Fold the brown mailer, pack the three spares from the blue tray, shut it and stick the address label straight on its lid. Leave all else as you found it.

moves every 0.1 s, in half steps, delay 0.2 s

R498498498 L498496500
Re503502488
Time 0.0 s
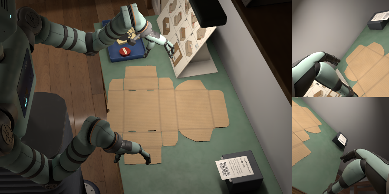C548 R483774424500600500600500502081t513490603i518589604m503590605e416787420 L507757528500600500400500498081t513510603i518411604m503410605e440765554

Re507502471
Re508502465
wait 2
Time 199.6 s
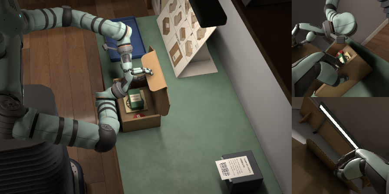C548 R498773519598502518502400500000t514536604i521548606m503549607e459768442 L476808545506598480475521594004t513470604i525455605m503453606e406774611

R477476494495500532500t501498500i503500500m501501500 L498496500t501494498i500504499m500503499
R476474496495500532500t501501500i501499500m501499500 Lt501501500i504501500m499500500
R478470496493500529500t500500499i501499499m501500499e507480489 L500494500t501502500i504500499m499499500
R479468494493500529500t500498500i500501499m500502499e507480491 L498492500t501500500i501501499m499500499
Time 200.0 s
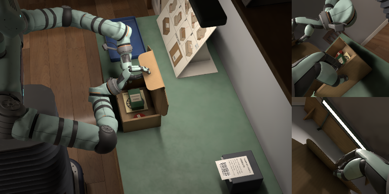C548 R495770518597518518518402503003t515534604i523550606m504550608e460766438 L475808545505598480475521595005t513470604i521453606m503452606e406774611

R477466492495500530500t499490500i500507498m500507498e503488490 L498488500500498502500t499500500i500500499m500500499
R477464488495500530500t499495500i497503499m499501499 L498484500496494504500t499503500i500495500m500496500
R477462470495500530500t499492500i497505499m499504499 L498476504489486505500t499508500i497488500m501491500
R479462450495500530500i497502500m499501499 L497470508483478508500t500503500i495494500m501497500
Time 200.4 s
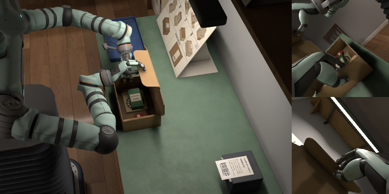C548 R490765517590541517540409508008t514532604i523552605m504553606e461763436 L476807545505598479474521594008t514473605i525453605m502451605e406773612

R486470440501498530500t499490501i498507501m500507500e495492447 L497466508479474512500t500505500i495494500m501495500
R492480437509498527500i498506501m500506500e492490437 L497466508477474514500t500504500i497496500m500495500
R500492438520496524500 L496472516477474514500t500503500i498496500
R506502440528494523500i499502500 L496476524477472512500
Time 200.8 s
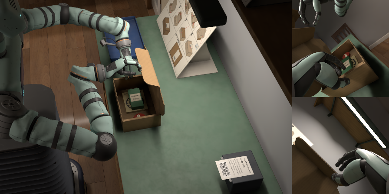C548 R486758508577561517560421510021t513523604i520557605m503557605e460762428 L475801546503595468459530586021t513478605i520444605m503445605e403772615

R510506441530494521500 L493480529477472512500i499499500
R510506441532496519500e465478408 L493482531479474512500
R508506441532496519500e457472409 L493482531479474512500
R508508442530494519500e447472410 L493484531477474512500
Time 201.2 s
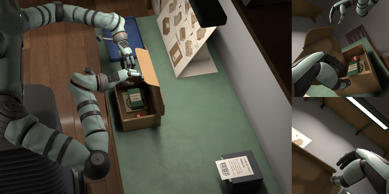C548 R487759495564569532573432499031t513518605i518561606m504561605e455760409 L475795551502588452439539569028t513481605i518440605m503440605e395773619

R508508442530494519500e440470416 L493482531477474512500
R508508442532494521500e436466421 L493482531477472514500
R510508443532494521500e433464431 L493484531477472514500
R511510447532494519500e434464441 L493484531479474512500
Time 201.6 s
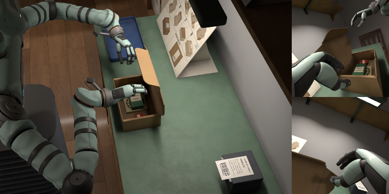C548 R488761483552568552583445488031t513518605i518562606m504561605e443754389 L474792558505579438423542548028t513481605i518440605m503440606e386772622

R522516460532494519500 L493484531479474512500
R533522473532494521500 L493484529477474512500
R542526484532494521500 L502482524477472512500
R547528491532494519500 L510482517479472512500
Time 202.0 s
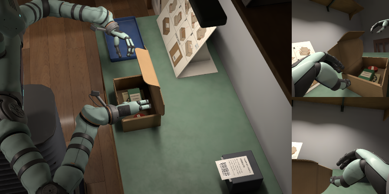C548 R491764473539560570591463480031t513518605i518562606m504561605e429746376 L473788565511568427411540524028t513481605i518440605m503440606e378771625

R547528491532494519500 L519484512479474512500
R545528490532494521500t500498500m500501500 L523484508477474512500
R545528490530494519500 L523482506477474512500
R543526492528494517500 L524480502479474512500
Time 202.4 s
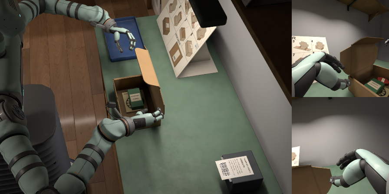C548 R501770470527546585596483478031t513518605i518562606m504561605e428751376 L475784569521556420406533498028t513481605i518440605m503440606e375767627

R524514496519498512500 L526480501479474512500
R506502499 L524480502479474512500
L523480508477472512500
L523482510477470514500t500502500i500498500m500498500
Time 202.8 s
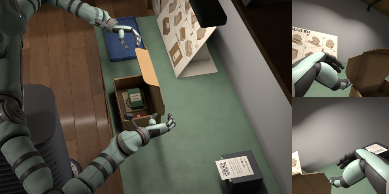C548 R510775469519531593598500481033t513516605i518562606m504562605e430756378 L482780570533544417406521474028t513481605i518440605m503440606e380754630

L525484509478472514500
L523484506481476512500t500502500m500498500
L512490503489484509500
L502496500
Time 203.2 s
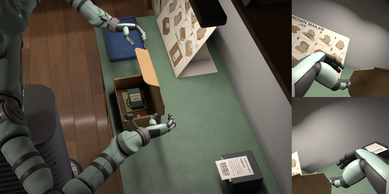C548 R510775469519531593598500480033t513516605i518562606m504562605e430756378 L488776571547533418412506452031t512482605i518439605m503439606e388737629

hold
hold
R502500522500504500500t500502500i499499500 L504498478500488498500t500497500i499503500m500503500
R504502545500510500500t500507499i499496499m500498499 L510500459500476498500t501494499m500502499
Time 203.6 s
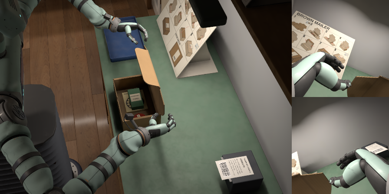C548 R510775469519531593598500480033t513516605i518562606m504562605e430756378 L490775572551531420416500446032t512483605i518438605m503438606e390734628

R501502546500514500500t500504500i500497500m500497500 L509500455500474500500t500497500i500502500m500503500
R498498540500516500500t500505499i500497500m500498500e519544532 L504500458500474500500t500496500i500505500m500505500
R491496533500518500500t501513497i500492498m500496499 L502496458500474500500t500497500i500505500
R487496531500518498500t500504500i500496500m500496500e510554539 L502496462500476500500t500496500i500505500m500505500
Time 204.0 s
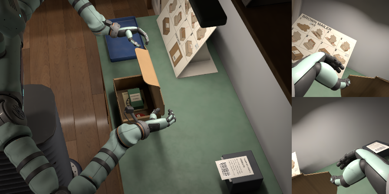C548 R511776476525531592597500474026t513521604i517559605m504561605e433764383 L492776566562531428424500435026t513479604i517441605m503440605e397733625

R489496529500518498500i500497501m500496501e505566547 L500496478500486500500t500494499i500504499m500502499
R489498527500518500500t499499501i500498501m500496500e503566551 L499498492t500499500i500502500m500502500
R492498517500512500500t500502501i500495500m500495500e500542536 Lt500497500i500504500m500505500
Rt500503500i500494500m500495500 L498498502
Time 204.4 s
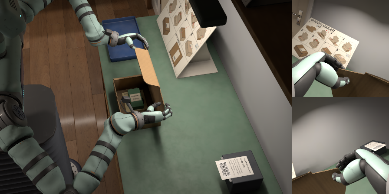C548 R510776483537531588592500461016t513526604i518554605m504556605e435775391 L494776559573531439436500423016t513475604i518447605m503446605e406735621

Rt500504500i500495500m500495500 L498498500t500497500i500505500m500505500
R498498500t500505500i500494500m500495500 Lt500497500i500505500m500499500
Ri500494500m500495500 Lt500497500i500505500
Rt500499500i500498500m500495500 Lt500497500i500505500
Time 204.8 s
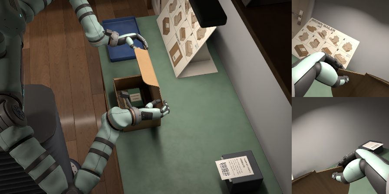C548 R509776485542531585590500456008t513529604i518548606m504551605e435781396 L494776559573531439436500423009t513472604i518451605m503450606e407735621

Rt501507498i500493498m500498499 Li500500499
Rt502519492i499486493m500497497 Lt501492497i499507497m500504498
Rt504530486i498482491m500493496 Lt502483493i499512494m501508497
Rt504531484i498483490m500493496 Lt503476488i499517492m501510496
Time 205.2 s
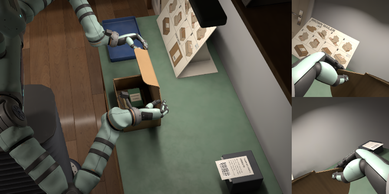C548 R509776485542531585590500456005t512528605i518545606m504546605e435781396 L494776558573531439436500423007t513470604i518454606m503448606e407735621

Rt504529485i498485492m501492496 Lt502482492i499513494m500505498
Rt504528486
Lt503479490i500515493m500505498
R490498499500512500500e494526519 L492498497500488500500t504476488i502517492m500506497
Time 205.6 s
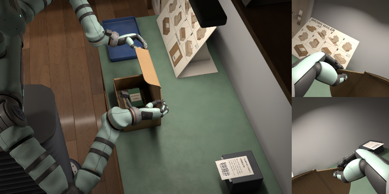C548 R509776486541531586590500457000t512532604i517542605m503546604e435781396 L494776558573531439435500424000t513467603i516456604m504453604e407735620

R480498500500526500500e483562547 L483498492500474500500
R474496503500532500500e475580568 L477496486500468500500t504479490i499515493m500505498
R471496507500532498500e471580584 L476496481500468500500t503482492i500513494m501504498
R469496511500530498500e469572589 L474496475500472500500t504480490i499515492m501506497
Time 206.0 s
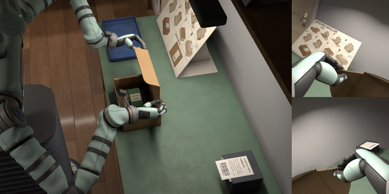C548 R508776486549531582586500449000t512533604i517542605m505546604e434787400 L492776558578531445443500418000t512467603i516457604m503453604e409736619

R466498517500526500500t505525487i499483491m499490495e466564593 L475498467500474500500t504478489i498517491m501508496
R465496527500520500500e466552593 L480496460500480500500
R466496535500516500500e467540589 L485496452500486500500t504480490
R477496528500510498500e478522562 L492496463500492498500i498519490
